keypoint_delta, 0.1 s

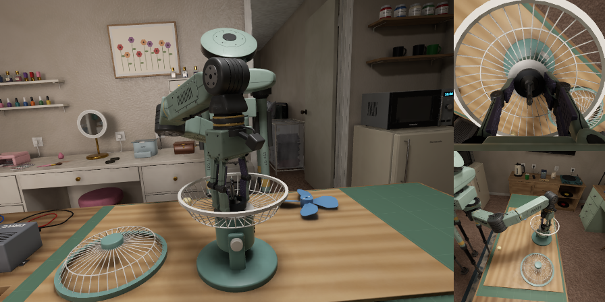R 0 203 484, 0 100 0, -77 0 -64, 54. Base. Camera 366, -1 21 98, 100 6 0

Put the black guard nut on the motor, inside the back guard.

R500503500503500484497500516
